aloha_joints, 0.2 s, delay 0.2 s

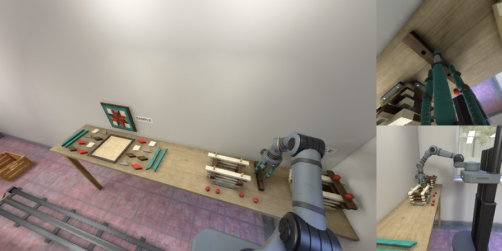R joints 43 -34 63 78 -12 46 -23, 614 -177 45, 0 0 -100, 4 -100 0, 58. Torso joints 873. Base. Camera 22 191 868, 74 21 -64, 27 -96 0
[0.744, -0.588, 1.100, 1.362, -0.214, 0.795, -0.395, 0.45, 0.873, 0.000, 0.000, 0.000]

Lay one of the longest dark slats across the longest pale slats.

[0.739, -0.582, 1.130, 1.350, -0.208, 0.773, -0.391, 0.14, 0.873, 0.000, 0.000, 0.000]
